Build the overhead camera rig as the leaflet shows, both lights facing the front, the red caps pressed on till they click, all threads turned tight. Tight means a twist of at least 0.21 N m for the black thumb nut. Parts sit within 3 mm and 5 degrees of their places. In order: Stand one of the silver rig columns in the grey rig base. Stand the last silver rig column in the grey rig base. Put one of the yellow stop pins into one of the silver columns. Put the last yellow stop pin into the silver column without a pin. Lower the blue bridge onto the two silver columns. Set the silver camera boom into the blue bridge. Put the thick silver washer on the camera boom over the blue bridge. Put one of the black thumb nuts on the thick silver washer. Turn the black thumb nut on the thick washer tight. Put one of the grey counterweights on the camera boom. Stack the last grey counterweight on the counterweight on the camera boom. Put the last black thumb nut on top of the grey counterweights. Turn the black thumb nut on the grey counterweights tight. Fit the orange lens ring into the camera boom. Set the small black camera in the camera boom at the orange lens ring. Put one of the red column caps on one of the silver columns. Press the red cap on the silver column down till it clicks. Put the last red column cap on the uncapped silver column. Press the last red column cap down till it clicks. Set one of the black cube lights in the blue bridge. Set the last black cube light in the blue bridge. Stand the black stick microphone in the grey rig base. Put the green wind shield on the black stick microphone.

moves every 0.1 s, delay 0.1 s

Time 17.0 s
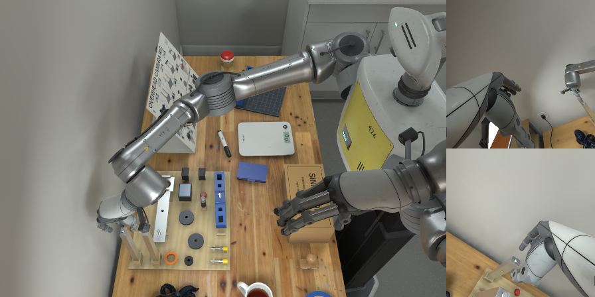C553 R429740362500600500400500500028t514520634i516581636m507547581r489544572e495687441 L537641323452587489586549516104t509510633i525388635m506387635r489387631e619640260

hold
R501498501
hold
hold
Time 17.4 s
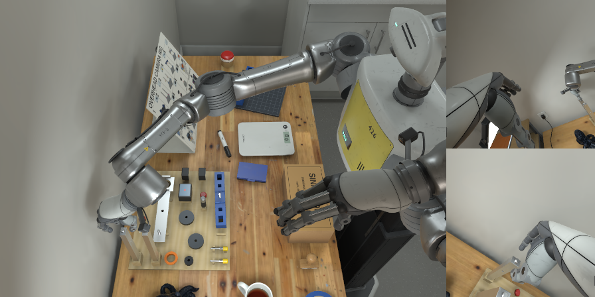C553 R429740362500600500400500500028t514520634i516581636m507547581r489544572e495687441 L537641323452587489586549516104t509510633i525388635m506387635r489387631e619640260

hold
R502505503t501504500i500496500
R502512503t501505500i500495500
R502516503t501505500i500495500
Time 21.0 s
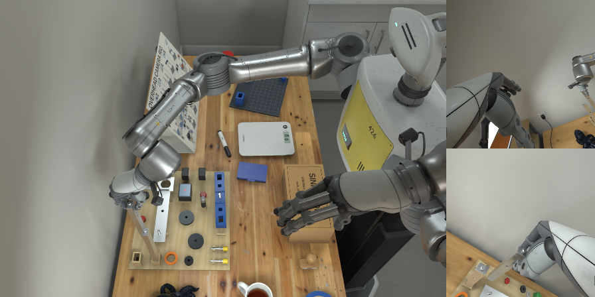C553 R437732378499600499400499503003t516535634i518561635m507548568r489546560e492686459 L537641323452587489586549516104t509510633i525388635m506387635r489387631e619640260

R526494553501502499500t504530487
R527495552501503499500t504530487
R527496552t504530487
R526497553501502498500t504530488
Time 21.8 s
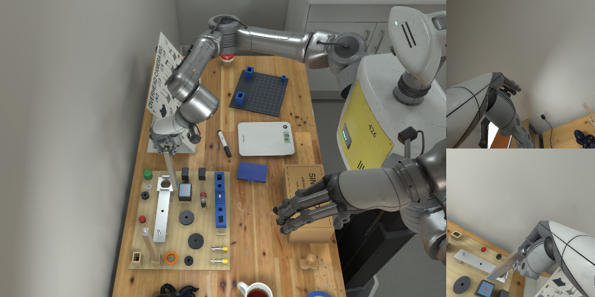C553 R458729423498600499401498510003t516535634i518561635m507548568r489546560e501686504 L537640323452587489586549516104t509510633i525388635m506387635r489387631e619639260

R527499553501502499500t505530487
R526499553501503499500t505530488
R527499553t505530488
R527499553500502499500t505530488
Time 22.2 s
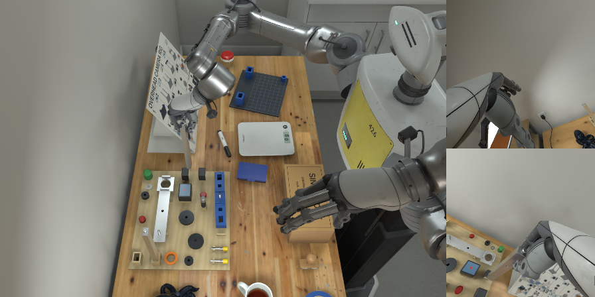C553 R469729445498600499401498513003t516535634i518561635m507548568r489546560e513682525 L537640323452587489586549516104t509510633i525388635m506387635r489387631e619639260

R527500553500503499500
R526500553500503499500
R526500552500502499500
R526500552500502499500
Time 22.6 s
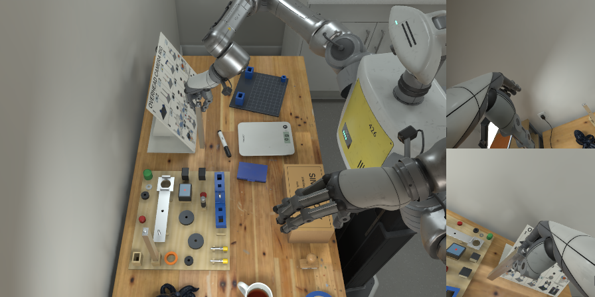C553 R480729467498600499401498517003t516535634i518561635m507548568r489546560e533673544 L537640324452587489586549516104t509510633i525388635m506387635r489387631e619639260

R527500552500502500500
R527500551500503500500
R527500551
R526501551500502500500
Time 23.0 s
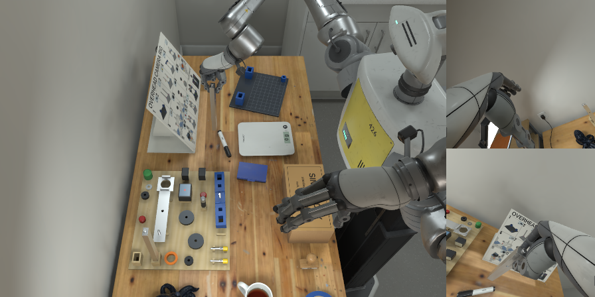C553 R491730489498600499402498520003t516535634i518561635m507548568r489546560e559655554 L537640324452587489586549516104t509510633i525388635m506387635r489387631e619639260

R526501551500502500500
R526501551500503500500
R526501551500503500500
R526502551
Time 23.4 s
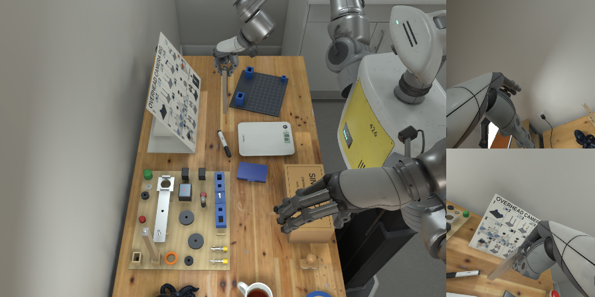C553 R501731511498600499403498523003t516535634i518561635m507548568r489546560e581633550 L537640324452587489586549516104t509510633i525388635m506387635r489387631e619639260

R526503552500502500500
R526504551500503500500
R525506549500503500500
R520509538
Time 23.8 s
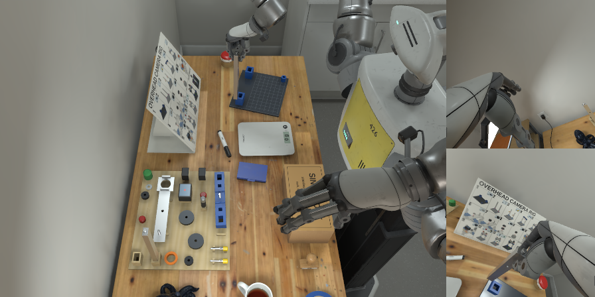C553 R512733533498600499403498526003t516535634i518561635m507548568r489546560e592619542 L537640324452587489586549516104t509510633i525388635m506387635r489387631e619640260

R513513523
R506511510
R502505502
hold
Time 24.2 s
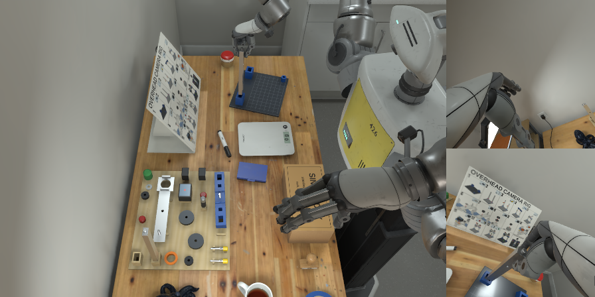C553 R516737542498600499404498527003t516535634i518561635m507548568r489546560e593619542 L537640324452587489586549516104t509510633i525388635m506387635r489387631e619640260

hold
hold
hold
R501499499
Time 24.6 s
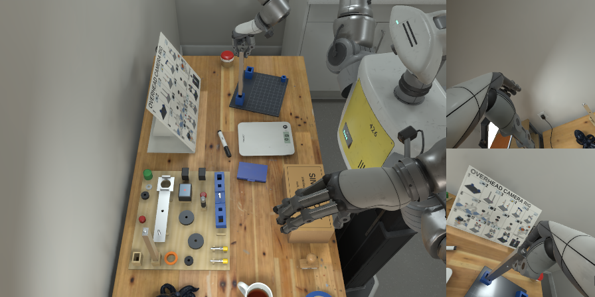C553 R516737542498600499404498527003t516535634i518561635m507548568r489546560e593619542 L537640324452587489586549516104t509510633i525388635m506387635r489387631e619640260

R501500498
hold
hold
hold
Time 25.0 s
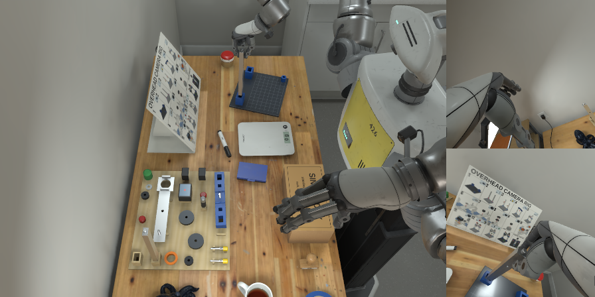C553 R516738542498600499404498527003t516535634i518561635m507548568r489546560e594620542 L537640324452587489586549516104t509510633i525388635m506387635r489387631e619640260

R502498499499502501500
R503498499498504501500
hold
R502499500499501500500
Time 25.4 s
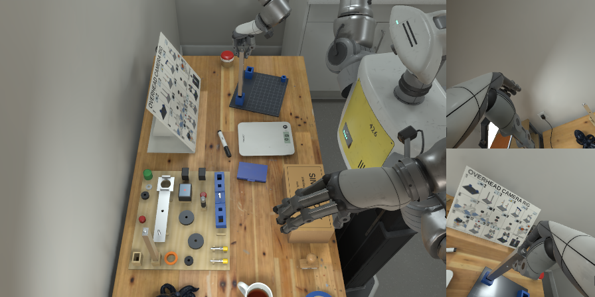C553 R516738541497600498405498530003t516535634i518561635m507548568r489546560e595620543 L537640324452587489586549516104t509510633i525388635m506387635r489387631e619640260

hold
Rt507531487i505472486
hold
R501501499
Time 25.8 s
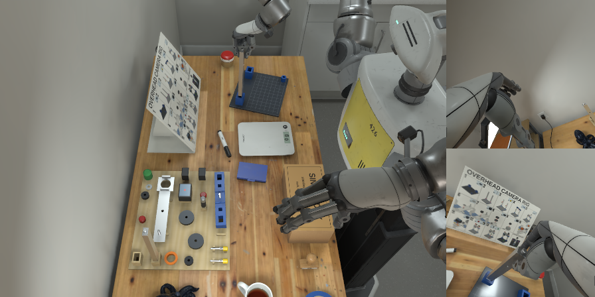C553 R516738542497600497405498531003t516535634i518561635m507548568r489546560e594620543 L537640324452587489586549516104t509510633i525388635m506387635r489387631e619640260

R501504499
R501505500
R501504500
R502504500
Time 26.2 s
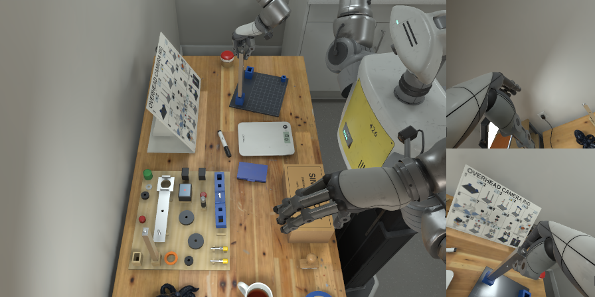C553 R516739542497600497405498530003t516535634i517561635m507548568r489546560e594622544 L537640324452587489586549516104t509510633i525388635m506387635r489387631e619640260

R502504499
R501499499
R501498500
hold
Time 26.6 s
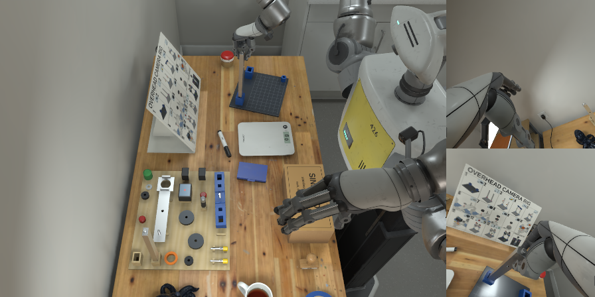C553 R516740541497600497405498531003t516535634i517561635m507548568r489546560e594622544 L537640323452587489586549516104t509510633i525388635m506387635r489387631e619639260

hold
hold
hold
R502496499
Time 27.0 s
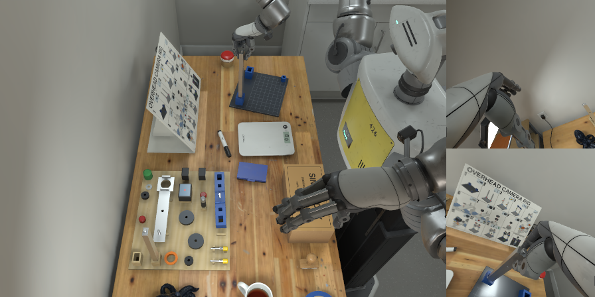C553 R516740542497600497405498531003t516535634i517561635m507548568r489546560e594622544 L537640324452587489586549516104t509510633i525388635m506387635r489387631e619640260

R501493499
R501494499
hold
hold
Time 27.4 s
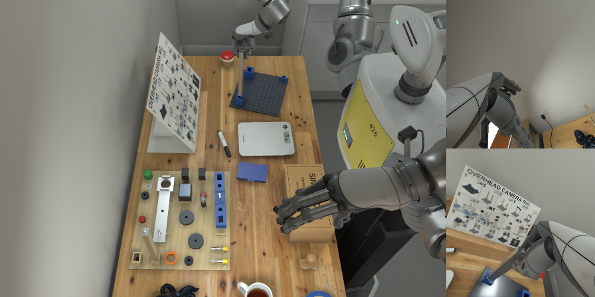C553 R516738541497600497405498530003t516535634i517561635m507548568r489546560e594621543 L537640324452587489586549516104t509510633i525388635m506387635r489387631e619640260

hold
hold
hold
R502499500
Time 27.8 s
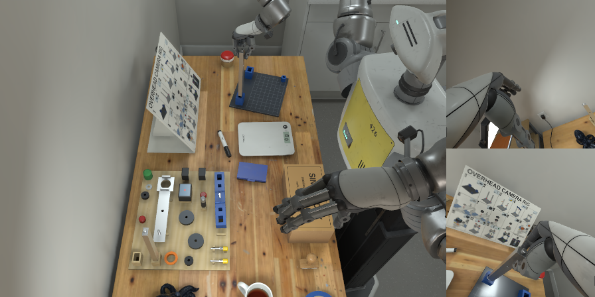C553 R516738541497600497405498531003t516535634i517561635m507548568r489546560e594621543 L537640324452587489586549516104t509510633i525388635m506387635r489387631e619640260

hold
hold
hold
R501500500
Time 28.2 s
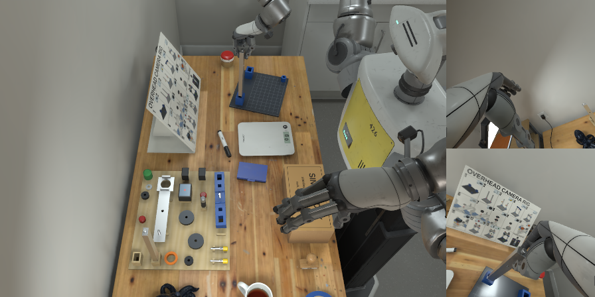C553 R516738541497600497405498531003t516535634i517561635m507548568r489546560e594621543 L537640324452587489586549516104t509510633i525388635m506387635r489387631e619640260

R500502500
R500503499
R500504499
R501505499
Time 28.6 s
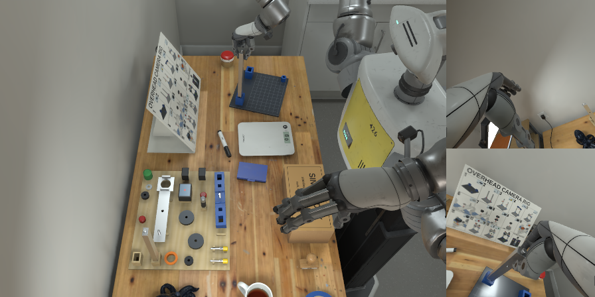C553 R516740541497600497405498531003t516535634i517561635m507548568r489546560e594622544 L537640324452587489586549516104t509510633i525388635m506387635r489387631e619640260

R501504499
R502504499
R502504500
R502504500
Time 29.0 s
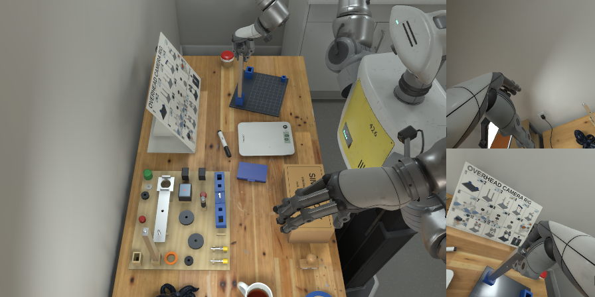C553 R516742541497600497405498531003t516535634i517561635m507548568r489546560e594624546 L537640324452587489586549516104t509510633i525388635m506387635r489387631e619640260

R501504500
R502504500
R502504500
R501504499
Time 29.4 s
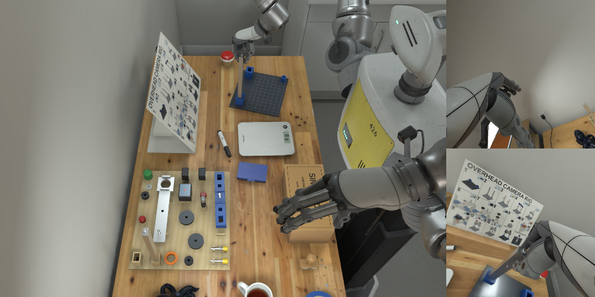C553 R516744542497600497405498531003t516535634i517561635m507548568r489546560e593626547 L537640324452587489586549516104t509510633i525388635m506387635r489387631e619640260

R501504500
R502504500
R502504500
R502504499
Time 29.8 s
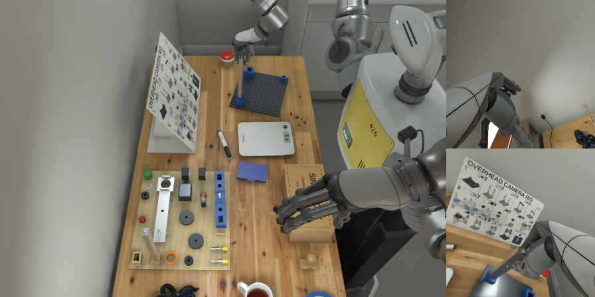C553 R516747542497600497405498530003t516535634i517561635m507548568r489546560e593628548 L537640324452587489586549516104t509510633i525388635m506387635r489387631e619640260

R502504500
R501504500
R501504500
R502505500
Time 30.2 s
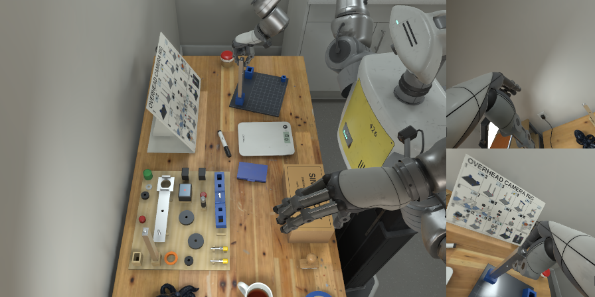C553 R516749542497600497405498530003t516535634i517561635m507548568r489546560e592630549 L537640324452587489586549516104t509510633i525388635m506387635r489387631e619640260

R502504499
R501503499
R501499500
hold
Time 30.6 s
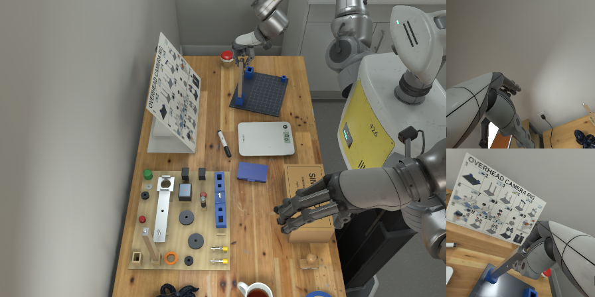C553 R516750542497600497405498530003t516535634i517561635m507548568r489546560e592631550 L537640323452587489586549516104t509510633i525388635m506387635r489387631e619639260

hold
hold
hold
hold
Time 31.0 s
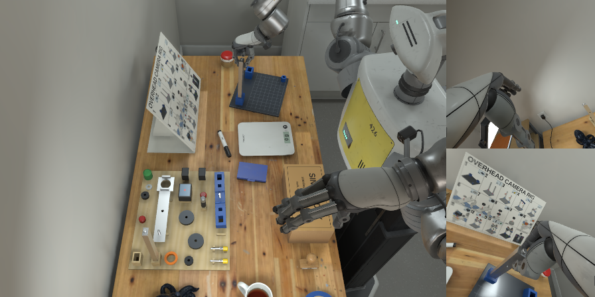C553 R516750542497600497405498531003t516535634i517561635m507548568r489546560e592631550 L537640324452587489586549516104t509510633i525388635m506387635r489387631e619640260

Rt504518495i503484494
Rt500502500i500498500
Rt500499500i500501500
hold
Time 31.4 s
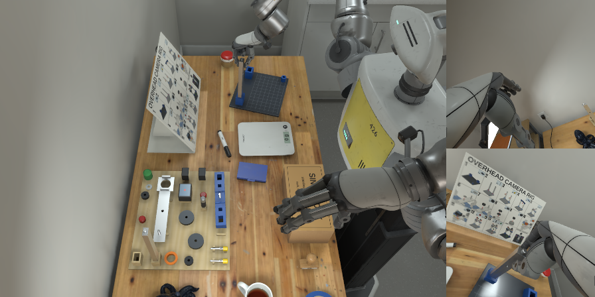C553 R516750542497600497405498531005t516534634i517562636m507548568r489546560e592631550 L537640324452587489586549516104t509510633i525388635m506387635r489387631e619640260

Rt500500499i500500499
Rt500500499i500501499
Rt499496499i499504499
Rt499493500i499511500m500498504r500498505
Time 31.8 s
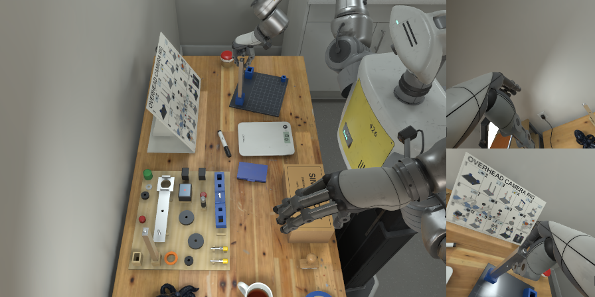C553 R516750542497600497405498531007t516532634i517563635m507548568r489546560e592631550 L537640324452587489586549516104t509510633i525388635m506387635r489387631e619640260

Rt498490500i499513500m500499508
Rt498490501i499513501m500500506r500500507
Rt499492500i500509500m500500503r500499506
Rt499496500m500500502r500499506
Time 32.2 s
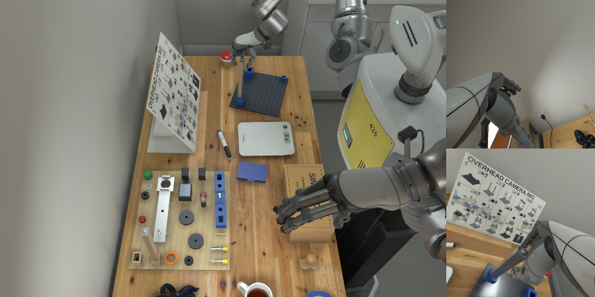C553 R516750542497600497405498531025t514522634i516578635m507547575r489545566e592631550 L537640324452587489586549516104t509510633i525388635m506387635r489387631e619640260

Rt500499500m500500505
hold
R502494499
R502484499t500501500
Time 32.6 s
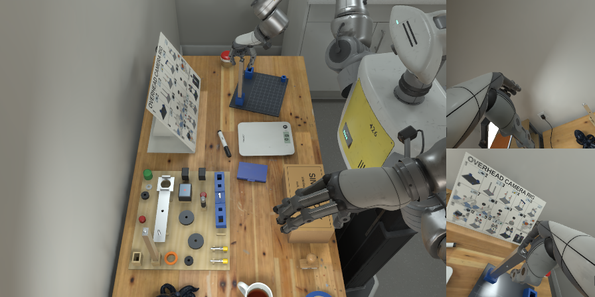C553 R516750542497600497405498531029t513519634i516581635m507547579r489544571e592631550 L537640324452587489586549516104t509510633i525388635m506387635r489387631e619640260

R501474499
R500467497
R496467487
R489472469500498500500
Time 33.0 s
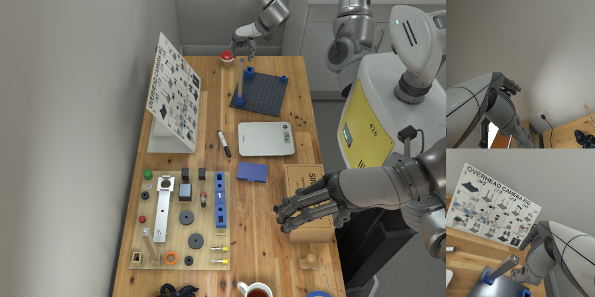C553 R516739541497600498405498531028t514520634i516581635m507547580r489544571e594623545 L537640324452587488586549516104t509510633i525388635m506387635r489387631e619639260

R483479456500497500500
R481486451500497500500
R480490449
R481493449500498500500
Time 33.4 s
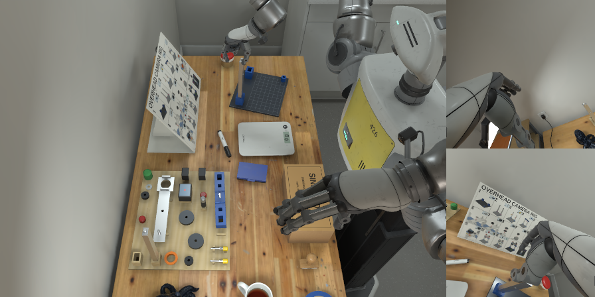C553 R509731522498600498404498527028t514520634i516581635m507547580r489544571e592620543 L537640323452587489586549516104t509510633i525388635m506387635r489387631e619640260

R481494449500497500500
R481495448499497500500
R480495448500497500500
R480496448500497500500
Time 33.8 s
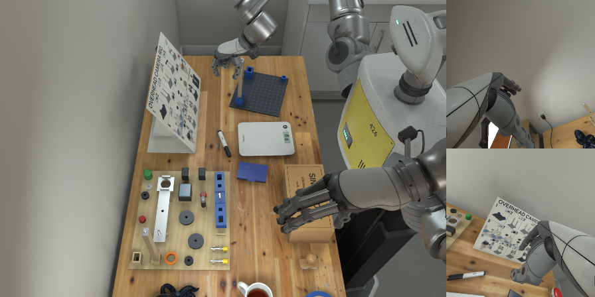C553 R500728501498600498403499524028t514520634i516581635m507547580r489544571e580634551 L537640324452587489586549516104t509510633i525388635m506387635r489387631e619640260

R480497448500497500500
R481497448500497500500e436559496
R481498448e433554486
R481498448501497500500e433547475
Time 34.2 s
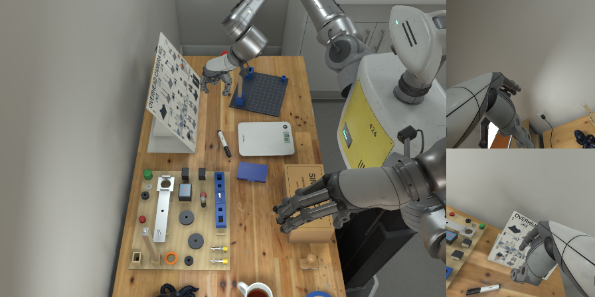C553 R491727479498600498402499520028t514520634i516581635m507547580r489544571e556658554 L537640324452587489586549516104t509510633i525388635m506387635r489387631e619640260

R481498448501497500500
R481499448501497500500
R481499448
R481499448500498501500
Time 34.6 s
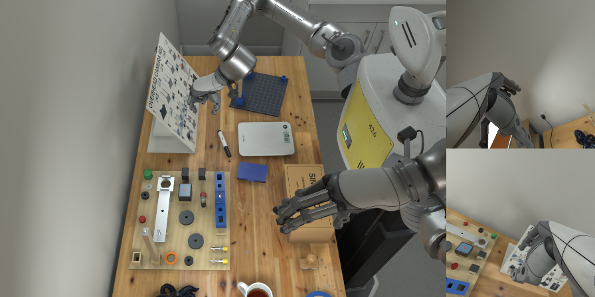C553 R482727456499600499401499517028t514520634i516581635m507547580r489544571e529676541 L537640323452587488586549516104t509510633i525388635m506387635r489387631e619640260

R481499449500497501500
R481500449500497500500
R481501449500497500500
R481501450500497501500
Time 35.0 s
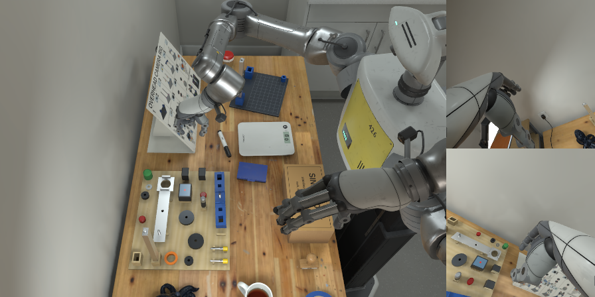C553 R474727434500600499401500513028t514520634i516581635m507547580r489544571e510683520 L537640323452587488586549516104t509510633i525388635m506387635r489387631e619640260

R481502449500497501500
R481502450
R481502450499498501500e482506450
R480503450499497501500e486507452
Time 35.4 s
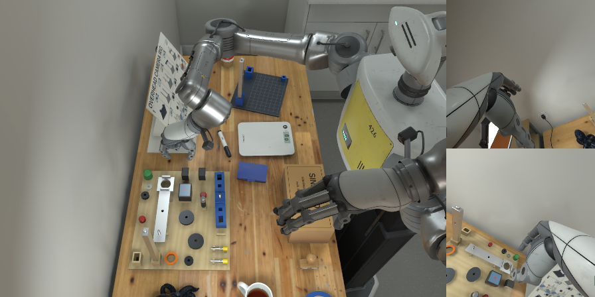C553 R465728412500600500401500510028t514520634i516581635m507547580r489544571e499685499 L537640323452587488586549516104t509510633i525388635m506387635r489387631e619639260

R480504450499497501500e489507453
R480505451499497501500
R480506451499498501500
R480507452499498501500
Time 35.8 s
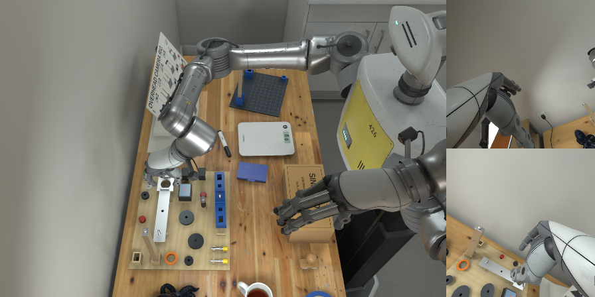C553 R456730390501600501400500506028t514520634i516581635m507547580r489544571e493687477 L537640323452587489586549516104t509510633i525388635m506387635r489387631e619639260

R480509452499497501500
R481512453499497501500e502505451
R483514459499498501500e505507456
R487516471499498502500e505508467
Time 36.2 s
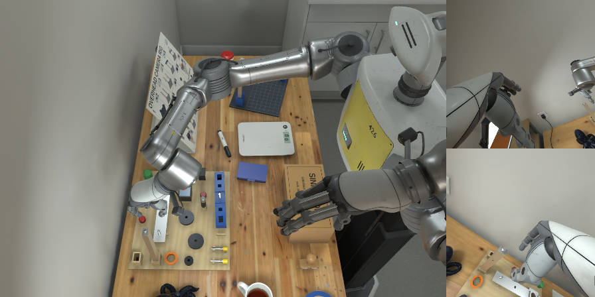C553 R448735368501600501400501502028t514520634i516581635m507547580r489544571e493687456 L537641323452587488586549516104t509510633i525388635m506387635r489387631e620639260

R492514484
R496508496
hold
R500499503
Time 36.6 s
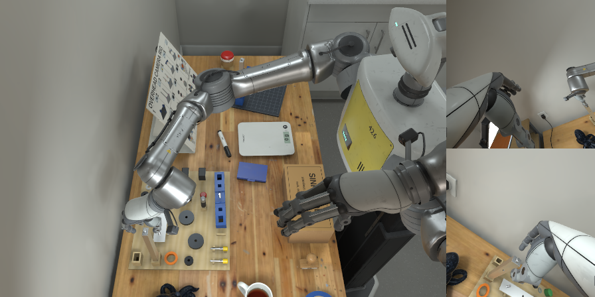C553 R445740361500600501400500501028t514520634i516581635m507547580r489544571e494690446 L537641323452587489586549516104t509510633i525388635m506387635r489387631e620639260

hold
hold
hold
R500499502
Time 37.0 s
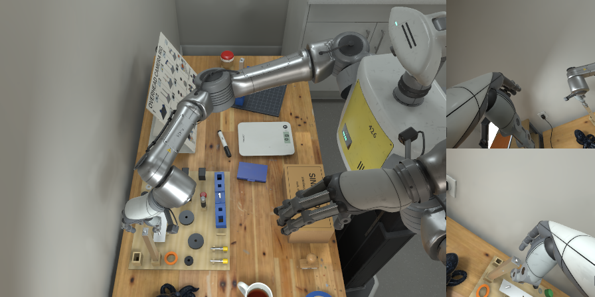C553 R445740361500600500400500501028t514520634i516581635m507547580r489544571e494690446 L537641323452587489586549516104t509510633i525388635m506387635r489387631e620639260

hold
hold
hold
R501499502
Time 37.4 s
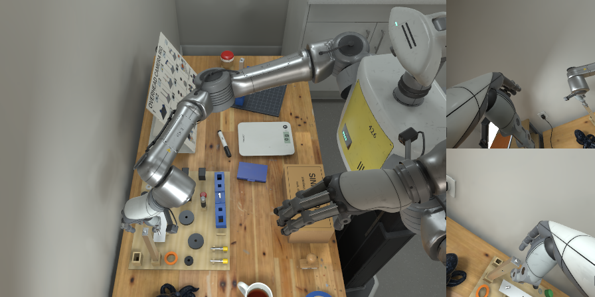C553 R445740362500600500400500501028t514520634i516581635m507547580r489544571e494690447 L537640323452587489586549516104t509510633i525388635m506387635r489387631e620639260

Rt500501500
R501505503t501504500i500496500
R501512503
R501515504499500500500t501504500i500496500
R501514503t501503500i500496500
